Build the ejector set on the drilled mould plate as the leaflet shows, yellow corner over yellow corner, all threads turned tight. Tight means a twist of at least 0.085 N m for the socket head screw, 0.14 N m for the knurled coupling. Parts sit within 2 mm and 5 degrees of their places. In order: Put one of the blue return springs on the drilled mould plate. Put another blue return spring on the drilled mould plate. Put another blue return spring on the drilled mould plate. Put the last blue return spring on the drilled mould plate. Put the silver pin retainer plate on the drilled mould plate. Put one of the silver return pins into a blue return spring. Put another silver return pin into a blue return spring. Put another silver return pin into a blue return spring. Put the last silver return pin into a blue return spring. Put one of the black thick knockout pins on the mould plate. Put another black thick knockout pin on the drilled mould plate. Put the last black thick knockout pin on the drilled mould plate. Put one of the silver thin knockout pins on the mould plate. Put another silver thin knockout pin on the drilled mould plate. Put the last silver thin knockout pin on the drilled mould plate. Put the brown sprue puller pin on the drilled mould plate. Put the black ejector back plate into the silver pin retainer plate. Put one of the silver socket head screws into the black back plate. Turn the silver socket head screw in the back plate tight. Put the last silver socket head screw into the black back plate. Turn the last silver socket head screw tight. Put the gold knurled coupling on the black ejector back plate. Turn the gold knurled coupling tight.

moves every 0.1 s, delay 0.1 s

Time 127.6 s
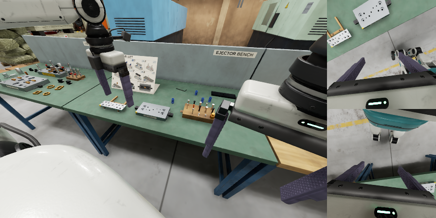C540 R538559273500600500418500558128e601503233 L455562341500600500582500442128e392499300 E535540

hold
B502500503
B507500511
B514500522
L500501501 B520501533
B527501542
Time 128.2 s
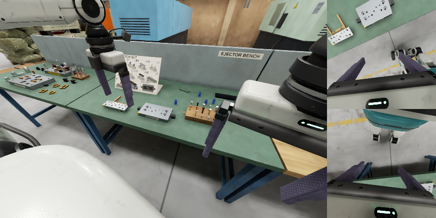C540 R538559273500600500418500558128e600503233 L455562341500600500582500443128e392499300 E535540

R499500501 L499500500 B532501551
B537502559
B541503566
L499501501 B544503571
B546503574
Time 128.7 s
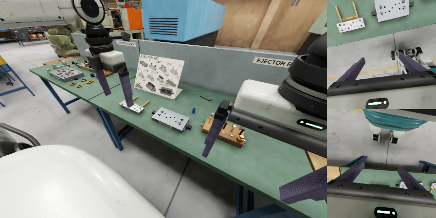C540 R538559273500600500418500558128e600503233 L454562341501600500582500443128e392500300 E535540

L499500500 B548503576
B548503577
B547504576
B546504573
B543503569
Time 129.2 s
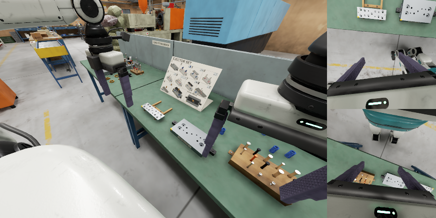C540 R538559273500600499418500558128e600503233 L454562341501600500582499443128e391500300 E535540

B539502564
B535502557
B531501549
L500500500 B525501540
B518501530
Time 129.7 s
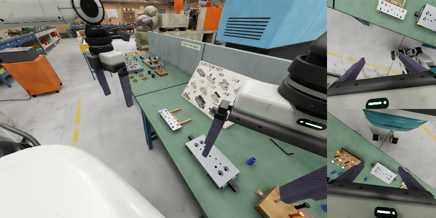C540 R538559273500600499418500558128e600503233 L454562341501600500582499443128e391500299 E535540

L501499499 B512500519
B505500508
R501500499
hold
L500500500
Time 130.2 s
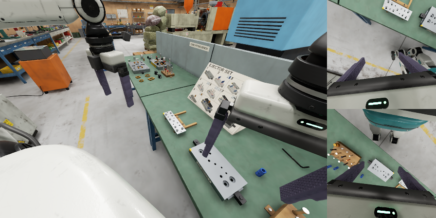C540 R538559273500600500418500558128e601503233 L455561341500600500582500443128e392499300 E535540

hold
hold
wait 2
E486503
E459509
E426516
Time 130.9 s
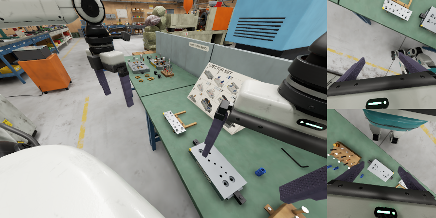C540 R537559274500600500417500555128e600503236 L451561340500600500584500445128e390499297 E533540

E398522
E384525
E387524
E407520
E441513
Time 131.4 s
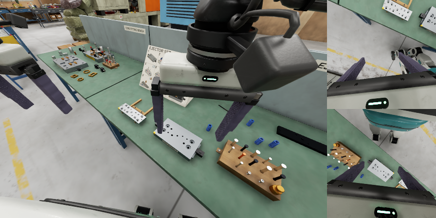C547 R508557289500600500400500504128e582501290 L401559300500600500600500497128e371497231 E502547

hold
hold
hold
hold
hold
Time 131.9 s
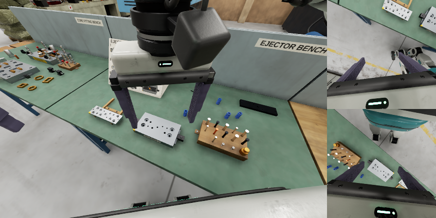C549 R499556290500600500401500489128e572500302 L391558285500600500599500512128e372496212 E493549

hold
R505498509500500500460 L494494494
R511496520500500500460 L487488487
R518497533500500500460 L478489477e495516478
R523499543 L470495469e500513469
R525500547500500500460 L467501466e504511464
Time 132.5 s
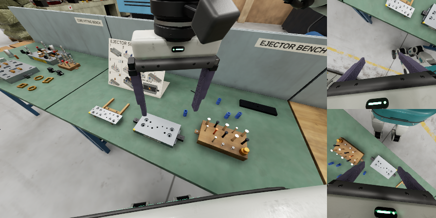C549 R506555304500600499401500488103e580504302 L382555276501600501599499512128e371502202 E493549

R527502547501500500460e519504495 L466504464e507510464
R526506547501500499460e517500494 L466510464e511506466
R525510546501500499473e512505497 L468516466
R523518544e510512501 L474523473
R522527541 L482527482
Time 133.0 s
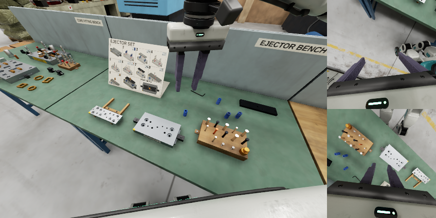C549 R520560329500600499401500488044e588508301 L365562258501600501599499512128e376506185 E493549

R519535536 L490524490
R516541530 L496517496
R512546523 L499508499
R509549517
R506551512
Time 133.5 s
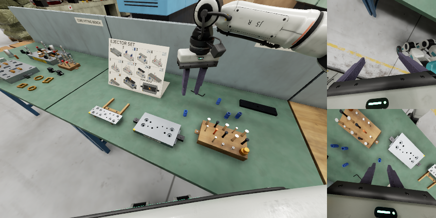C549 R529584344500600499401500488044e591521303 L363570256500600500599500512128e377507182 E493549

R503551508
R501545504
R501536502
R500524500
R500514500
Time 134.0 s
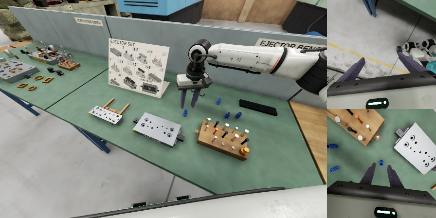C549 R530606346501600499401500488044e591531304 L363570256500600500599500512128e377507182 E493549

R500507500
R500504500
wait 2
R500500500
hold
R500501500
R500509500500500501500
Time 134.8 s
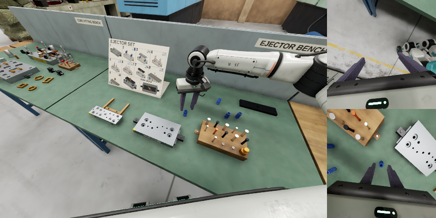C549 R530608346500600500401500488044e591533304 L363570256500600500599500512128e377507182 E493549

R501517501
R501519501
R500516501501500500500
R499511500
R500506500
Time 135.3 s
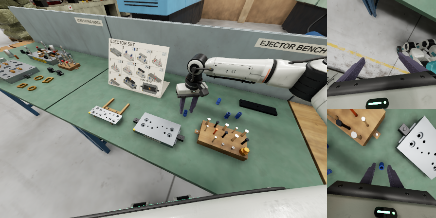C549 R530616347500600500401500488044e591537304 L363570256500600500599500512128e377507182 E493549

R500503500
hold
hold
R500500500500500500460
R500500500500500500460
R500500500500500500460
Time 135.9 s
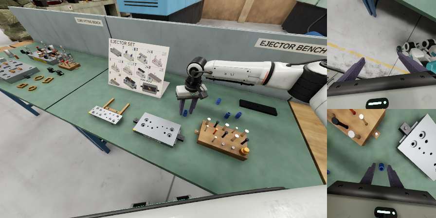C549 R530617347500600500401500488044e591537304 L363570256500600500599500512128e377507182 E493549

R500500500500500500460
hold
hold
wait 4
R498489499
R494478499
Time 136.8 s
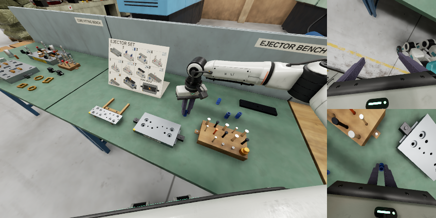C549 R530617346500600500401500488019e591536304 L363570256500600500599500512128e377507182 E493549

R483471497
R471470493
R462476491
R456484490
R454490490
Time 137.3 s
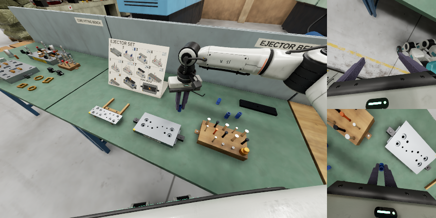C549 R515603343500600500401500488019e580530308 L363570256500600500599500512128e377507182 E493549

R453494490
R452497490
R452499490
R453502490
R457505490
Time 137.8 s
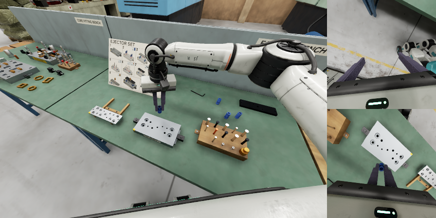C549 R489601338500600500401500488019e557530311 L363570256500600500599500512128e377507182 E493549

R468509493
R480512496
R491512498
R498510500
R500506500
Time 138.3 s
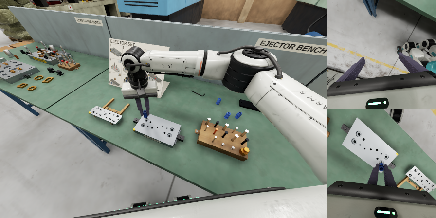C549 R477606335500600500401500488019e548534310 L363570256500600500599500512128e377507182 E493549

R500503500
hold
hold
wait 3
R501504499
R502509497499500500500
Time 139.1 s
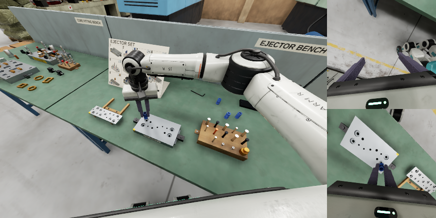C549 R477607335500600501401500488019e548534310 L363570256500600500599500512128e377507182 E493549

R501510498
R501509499
R500507500
R500505500
hold
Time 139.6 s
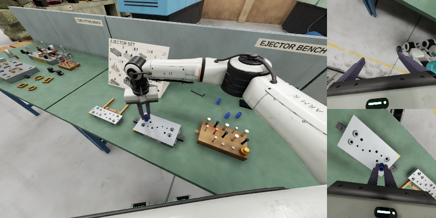C549 R477612334500600500401500488019e548537310 L363570256500600500599500512128e377507182 E493549

R500501500
hold
hold
R500501500500500500513
hold
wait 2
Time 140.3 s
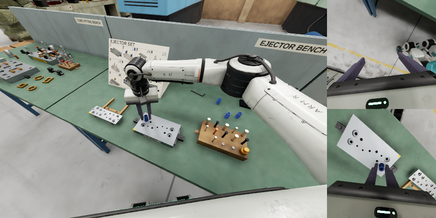C549 R477613334500600500401500488032e548537310 L363570256500600500599500512128e377507182 E493549

hold
hold
R500488500500500500512
R501476500
R507473502500502500500
R515478505500503500500
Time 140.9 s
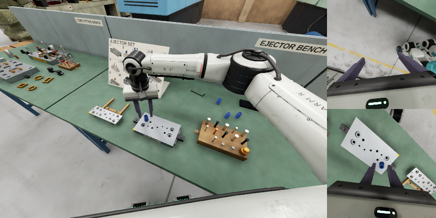C549 R478605334500600500401500489044e550533311 L363570256500600500599500512128e377507182 E493549

R530486511500505500500e526489502
R542492514500507500500e537491501
R548495516500508500500
R550498516499508500500
R550499517499508499500
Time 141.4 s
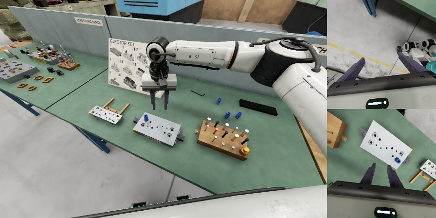C549 R501600342499600500400499502044e569529310 L363569256500600500599500512128e377507182 E493549

R550499517500508499500
R550499517500508500500
R550500517500508500500
R550501517500508499500
R550500517500508499500
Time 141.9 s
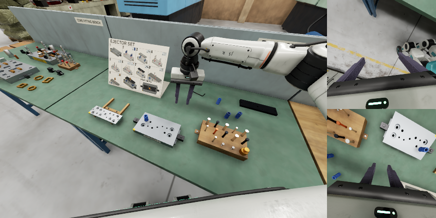C549 R528599351499600500402499518044e588529305 L363569256500600500599500512128e377507182 E493549

R550500517500508500500
R550500516500508500500
R550500517500508499500
R549501517500508499500e515498491
R549502517500508500500
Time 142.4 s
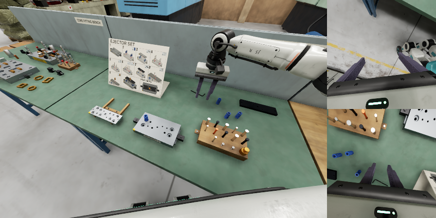C549 R556600361500600500406500533044e600530299 L363569256500600500599500512128e377507182 E493549

R550502517501508500500
R550505516501508499500
R547507516500507499500
R536512512500506499500
R523515508501505499500
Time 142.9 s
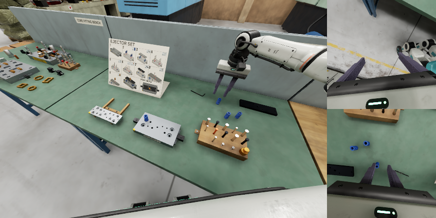C549 R582603369499600500411500546044e604532297 L363569256500600500599500512128e377507182 E493549

R511514505
R503512501
R500508500500500500500
R500504500
R499502500
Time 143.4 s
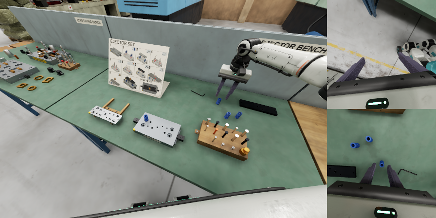C549 R585609370500600500412500548044e604535297 L363569256500600500599500512128e377507182 E493549

hold
hold
hold
R499509501
R499517501
R500519501
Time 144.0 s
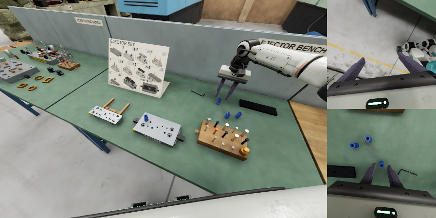C549 R584612370500600500412500548044e603537298 L363569256500600500599500512128e377507182 E493549

R500516501
R500511500
R500507500500500500500
hold
R500501500
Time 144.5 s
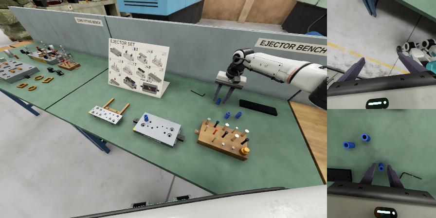C549 R584618370500600500412500548044e602539298 L363569256500600500599500512128e377507182 E493549

R500500500500500500460
R500500500500500500460
R500500500500500500460
hold
R500500500500500500473
hold
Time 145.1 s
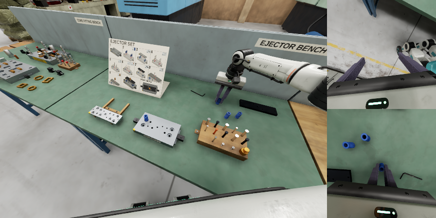C549 R584618370500600500412500548018e602539298 L363569256500600500599500512128e377507182 E493549

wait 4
R499487500
R497473499
R490462495
R481458492
R470462488
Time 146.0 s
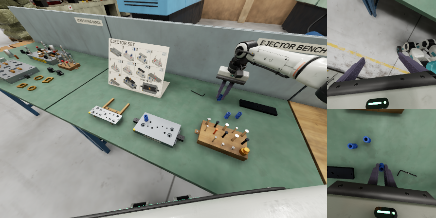C549 R581606369500600501412500548018e604533297 L363569256500600500599500512128e377507182 E493549

R462470485e497482501
R457478483e495486502
R453485481
R451492480
R451495481
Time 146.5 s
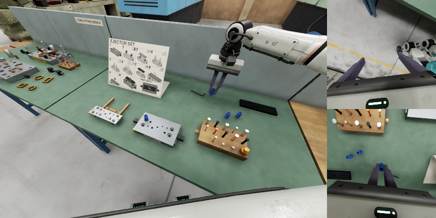C549 R558592360500600501412500548018e601526299 L363569256500600500599500512128e377507182 E493549

R451498481
R451499481
R451500481
R451500480
R451500480e474495510
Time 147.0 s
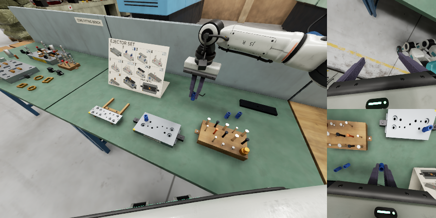C549 R531591349500600500412500548018e589525304 L363569256500600500599500512128e377507182 E493549

R452500481
R452500481
R451500480
R451500481
R451500481
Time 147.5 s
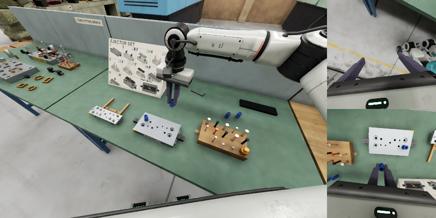C549 R504592338501600500412500548018e571524309 L363569256500600500599500512128e377507182 E493549

R451500481
R452500481
R456500482
R462502485
R476512491
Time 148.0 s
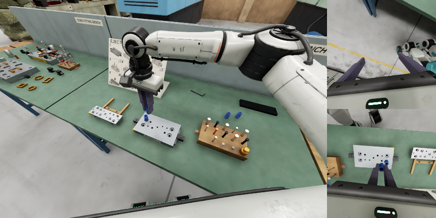C549 R478592328501600500412501548018e549524310 L363569256500600500599500512128e377507182 E493549

R490523496
R498530499
R500530501
R500523500
R500514500
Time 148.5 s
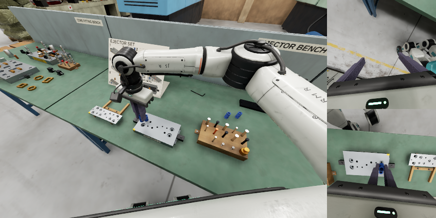C549 R473605327500600500412500548018e546532310 L363569256500600500599500512128e377507182 E493549

R501507500
R500504500
R500502500
hold
hold
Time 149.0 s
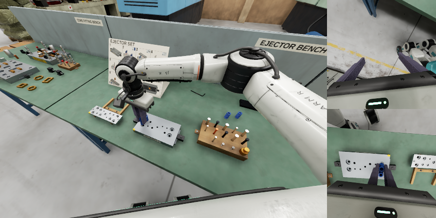C549 R473608326500600500412500548018e546533310 L363569256500600500599500512128e377507182 E493549

R500505501
R500509501
R500510500
R500508500
R500506500
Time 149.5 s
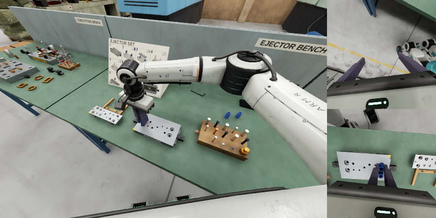C549 R473612327500600500412500548018e546535310 L363569256500600500599500512128e377507182 E493549

R500505500
hold
hold
R500501500500500501514
hold
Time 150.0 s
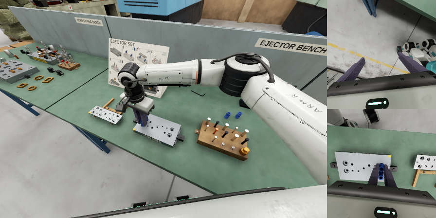C549 R474613327500600500412500548018e546535310 L363569256500600500599500512128e377507182 E493549

hold
hold
hold
hold
R500487500500500500512
R501474500
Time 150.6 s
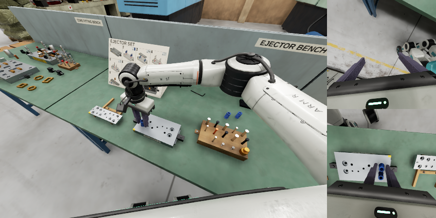C549 R473612327499600500412499548044e547534310 L363569256500600500599500512128e377507182 E493549

R504469500
R510472501
R526481503e524486502
R542490506e539489502
R550495507
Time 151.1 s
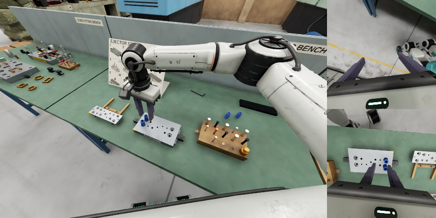C549 R485599328499600501412499548044e558527311 L363570256500600500599500512128e378507182 E493549

R553497507
R554498507
R554499507
R554500507
R554500507
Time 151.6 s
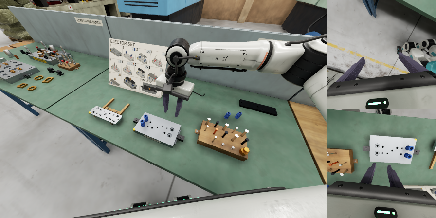C549 R514598332499600501412498548044e586527306 L363570256500600500599500512128e377507182 E493549

R554500507
R554500507
R553500507
R553500508500500499500e532499477
R554501508
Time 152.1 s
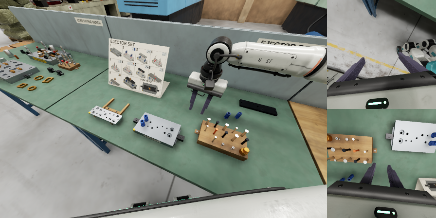C549 R544598336499600501412499548044e608528294 L363569256500600500599500512128e377507182 E493549

R554501507500500499500
R554502507
R553503507
R553505507
R551508507
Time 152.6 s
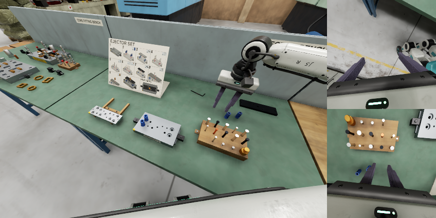C549 R574599340499600500412499547044e621530280 L363569256500600500599500512128e377507182 E493549

R540514505
R527518504e506502491
R513517502
R503512501
R500508500
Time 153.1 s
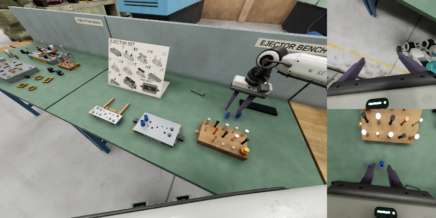C549 R587608341499600500412499547044e624532276 L363569256500600500599500512128e377507182 E493549

R500505500
hold
hold
hold
R499507503
R499515505
